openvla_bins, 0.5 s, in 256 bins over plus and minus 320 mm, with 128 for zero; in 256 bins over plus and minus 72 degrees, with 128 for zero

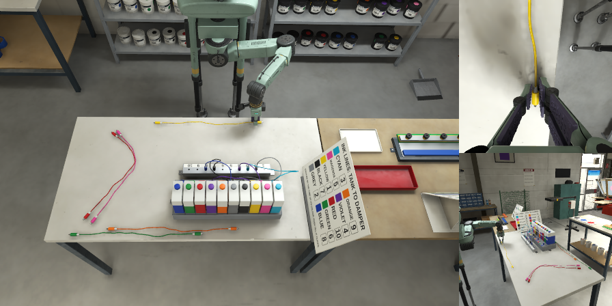R 138 -169 1747, 6 50 86, -1 -86 51, 12. Base. Camera 1434, 3 -51 -86

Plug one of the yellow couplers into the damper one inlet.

129 126 117 121 138 143 1 128 128 128
